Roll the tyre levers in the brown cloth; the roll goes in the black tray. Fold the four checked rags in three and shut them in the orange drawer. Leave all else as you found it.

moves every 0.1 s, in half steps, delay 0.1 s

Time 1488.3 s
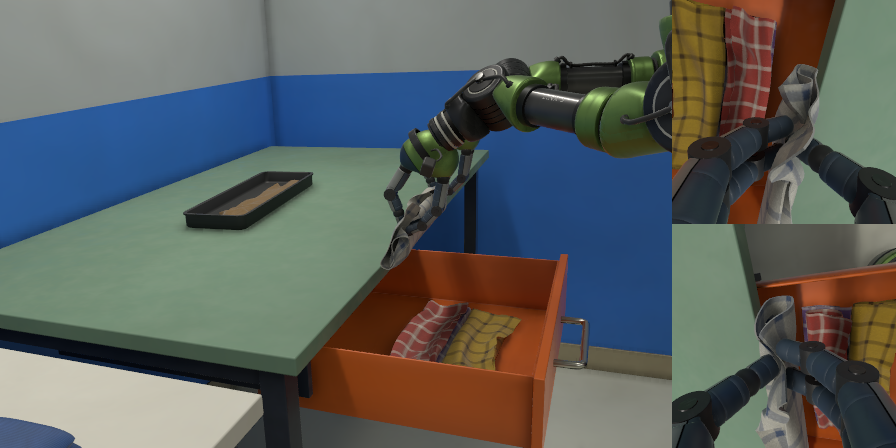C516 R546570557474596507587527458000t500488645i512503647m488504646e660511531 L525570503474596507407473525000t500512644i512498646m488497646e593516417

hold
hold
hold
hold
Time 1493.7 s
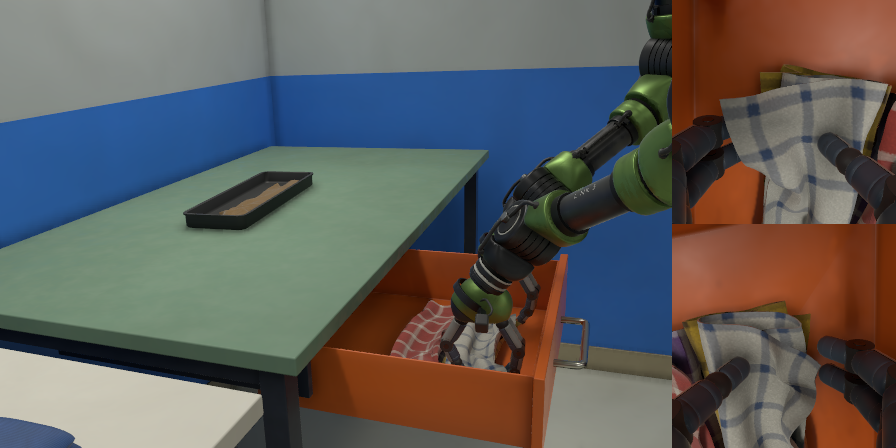C516 R571623530505600498589494454050t500466646i512533646m488533647e649515544 L549623477505600498405505530050t500534646i512467647m488467647e597515413

hold
hold
hold
hold
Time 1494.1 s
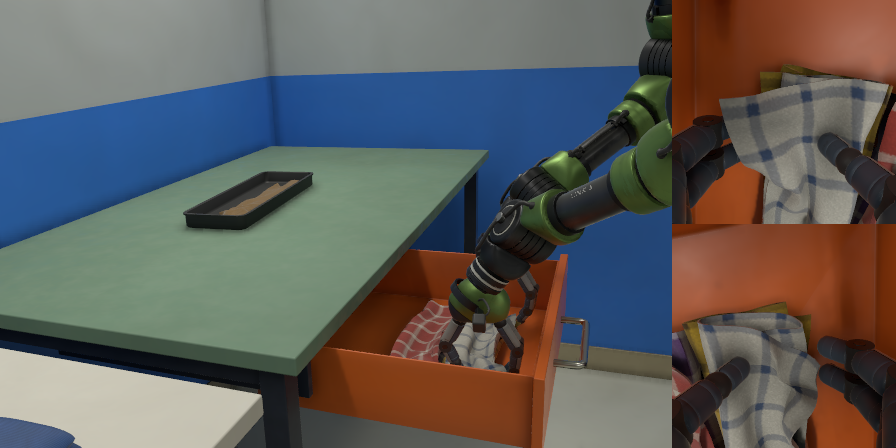C516 R571623531507600497589493454050t500466646i512533646m488533647e649515544 L549623477506600497405507530050t500534646i512467647m488467647e597515413

Rt500496500i500505500m500504500 L498498501t500504500i500496500m500496500
Rt500495500m500505500 L497498499t500511500i500489500m500489500
R499500503 L496500500
L496500500
R500500504 L494500500
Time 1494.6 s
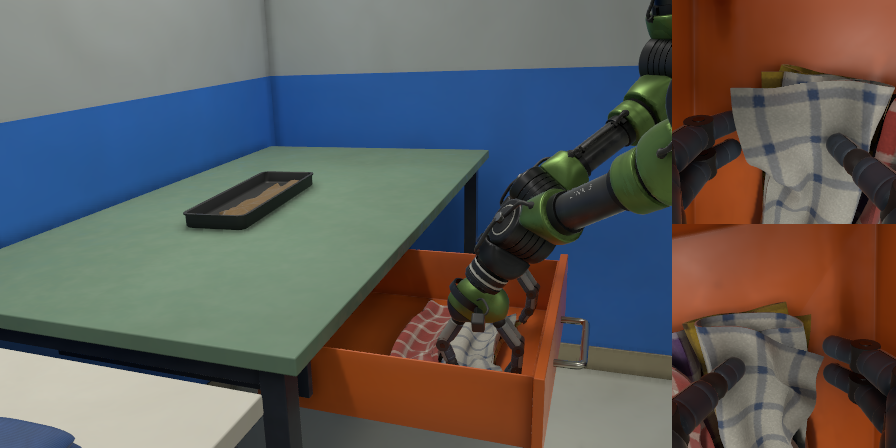C516 R571623531507600497589493454058t500462646i512537646m488537647e649515544 L549623477506600497405507530066t500542646i512459647m488459647e597515413

R500498504 L494500500
R500498504 L494500500501500502500
R500500504501500502500 L494500500
R500500504 L494500500
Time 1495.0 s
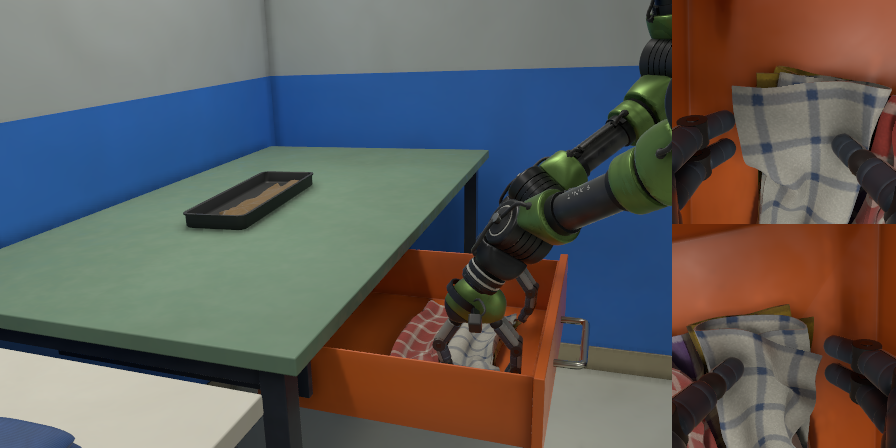C516 R571623531507600497589493454059t500461646i512537646m488538647e649515543 L547623477506600497405507530071t500545646i512456647m488457647e597515414

R500500504 L494500500
L496500500
R499500503 L496498500501500502500
hold
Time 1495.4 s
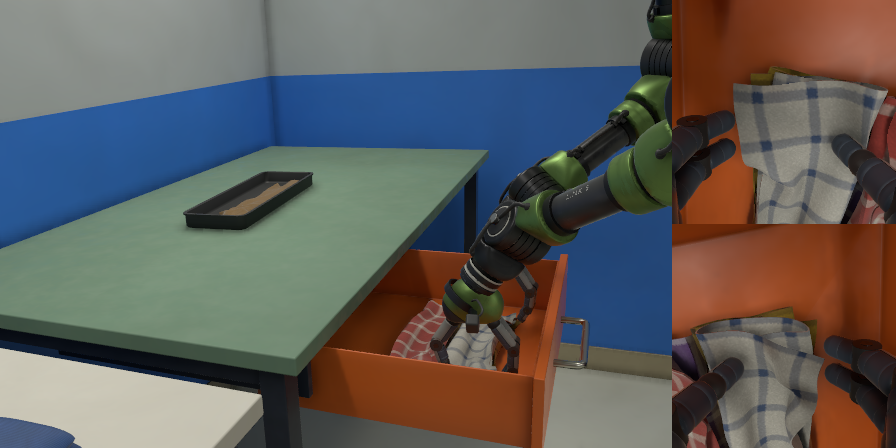C516 R570623532506600497589494454059t500461646i512537646m488538647e649515543 L546623477506600498405506530071t500545646i512456647m488457647e597515415

hold
hold
R502494499 L502494499
R502484499 L502486499
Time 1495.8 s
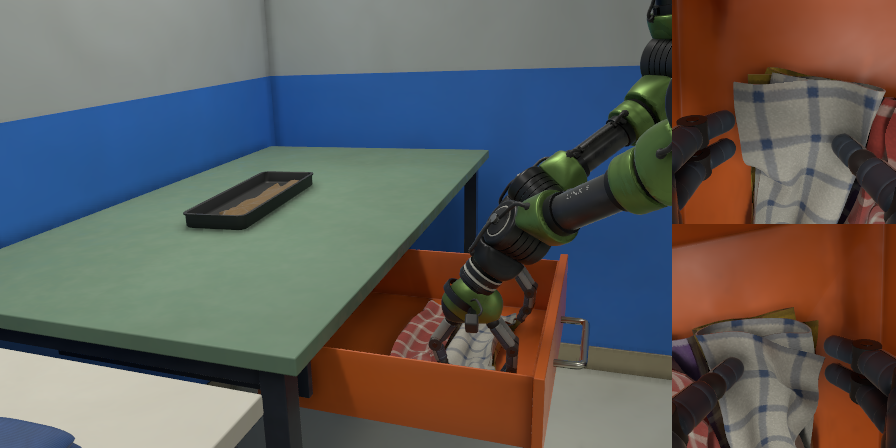C516 R570623532506600498589494454059t500461646i512537646m488538647e649515543 L546623477505600498405505530071t500545646i512456647m488457647e597515415

R504470499501500502500 L504472499
R504456500 L506456498500498500500
R507438501501502504500 L507438495501494502500
R507424501502506506500 L510424492502490506500
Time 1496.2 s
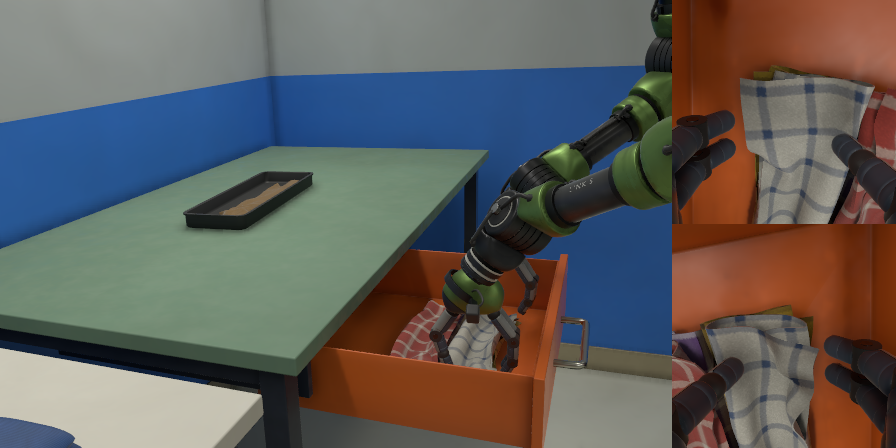C516 R571618532505600498589494454059t500461646i512537646m488538647e652514544 L546618477505600498405505529071t500545646i512456647m488457647e599514412

R509414505503508507500 L511414489503484507500
R510410509504510509500 L512410487504480509500
R509414516504512509500 L512414487502472510500
R509418522506514509500 L512418487503466507500
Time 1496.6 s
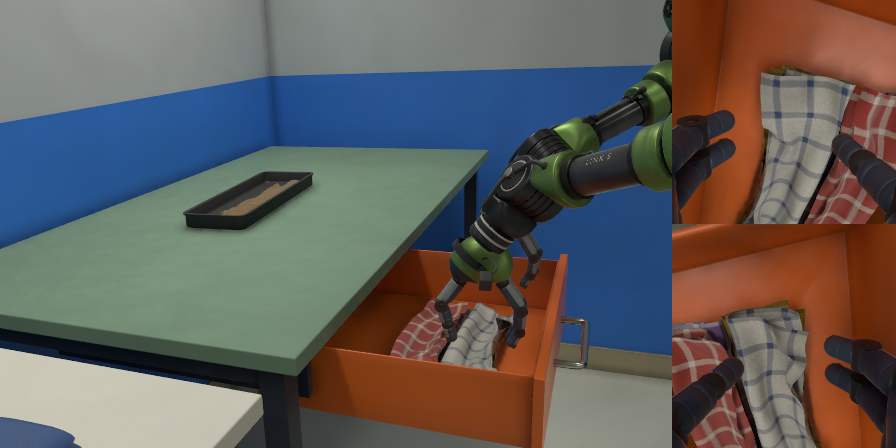C516 R572605533501600499587499450059t500461646i512537646m488538647e660511547 L548604475501600500402501521071t500545646i512456647m488457647e601512404

R508424525505514507500 L513424488503462507500
R506430526503514507500 L512430487503460507500
R507438523502512506500 L511438489503464507500
R506448521502512506500 L509448490502470506500
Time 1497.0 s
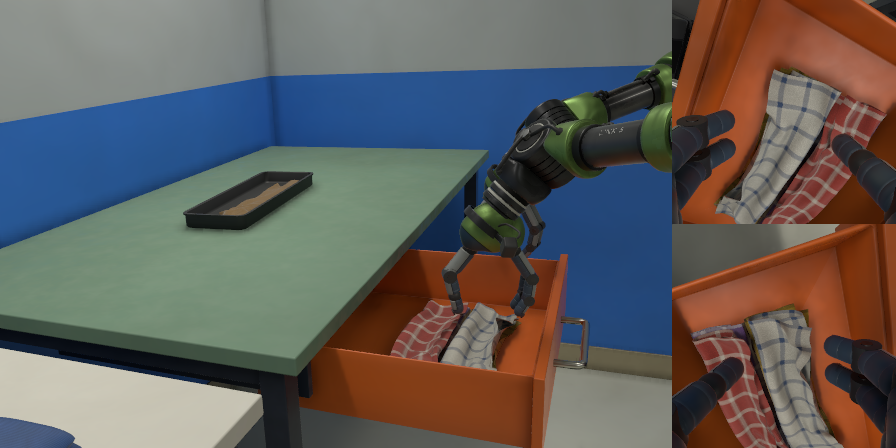C516 R573592537496600501582504443059t500461646i512537646m488538647e667508549 L550592473496600502400496500071t500545646i512456647m488457647e600509397

R504462516 L506462493503478503500
R502476510501506504500 L505476496501486502500
R502486506 L503486497500492500500
L502494499
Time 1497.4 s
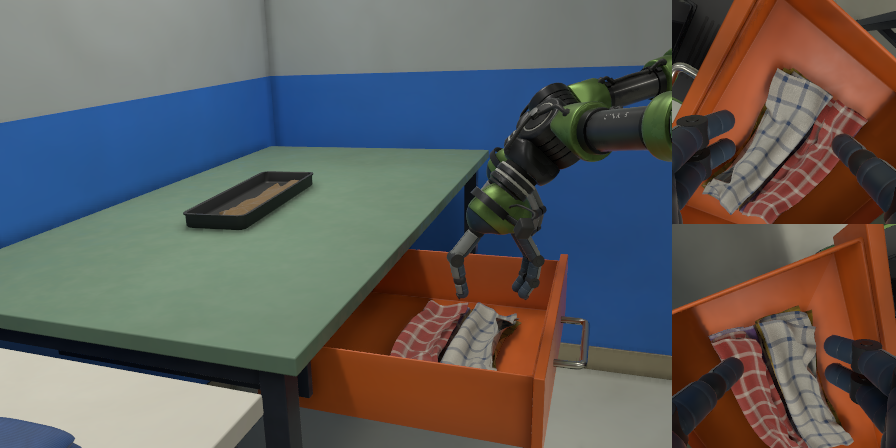C516 R573586540494600502580506440059t500461646i512537646m488538647e670506548 L551586472494600503401494487071t500545646i512456647m488457647e598508394

hold
R500500500
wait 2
R499502498t500508500i500492500m500492500 L501502502t500495500i500505500m500505500
R499504498500498500500t500512500i500488500m500488500 L500504504500502500500
R496508495501498502500t500512500i500488500m500488500 L498508512i500505500m500505500
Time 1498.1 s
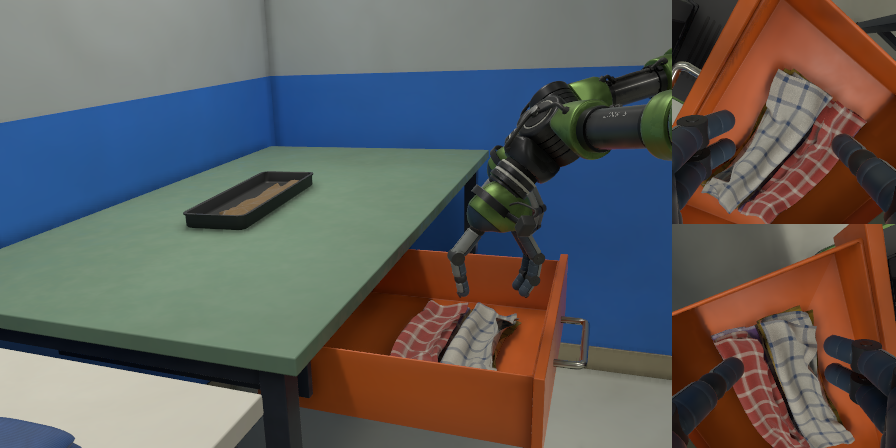C516 R573586540493600503579507439056t500463646i512536646m488536647e671506549 L551586472494600502401494486069t500544646i512457647m488457647e598508394

R494512491501496502500t500502500i500499500m500499500 L497512519500504500500t500495500i500505500m500505500
R491518488503494503500t500507498i500495499m500495499 L494518528500506500500t500495500i500505500m500505500
R490522485503492503500t500502500i500499500m500498500 L493524537500508500500t500495500i500505500m500505500
R489528483504490505500t500507498i500495499m500494499 L491530542500510500500t500495500i500505500m500505500
